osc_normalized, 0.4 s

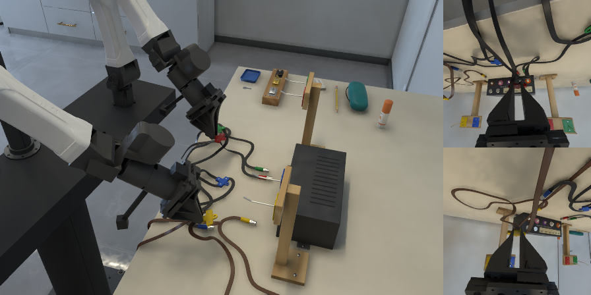R 481 -43 110, 73 36 -58, -46 89 -2, 13. L 379 246 95, 72 -4 -70, 1 100 -5, 13. Camera 751 -552 761, -31 71 -63, 91 41 2

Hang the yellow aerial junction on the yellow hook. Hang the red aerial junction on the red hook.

[0.069, -0.094, 0.365, 0.192, -0.366, -0.030, 0.93, 0.159, 0.176, 0.285, -0.058, -0.342, 0.278, 0.93]
